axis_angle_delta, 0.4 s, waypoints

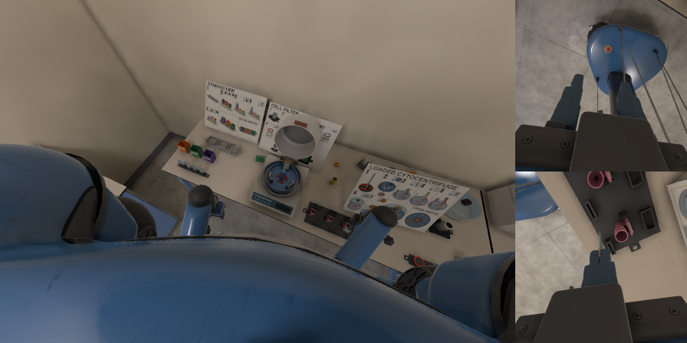R 316 -379 145, 0 -1 -100, 88 -47 0, 0. L 236 223 221, 0 0 -100, 6 -100 0, 44. Base. Camera 93 13 954, 46 10 -88, 20 -98 0

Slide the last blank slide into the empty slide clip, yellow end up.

right position: 2.9 7.7 3.4; rotation: 0.02 -0.01 -1.00 27.1; gripper: 0.0
left position: 0.0 0.0 0.0
base: 0.0 0.0 0.0
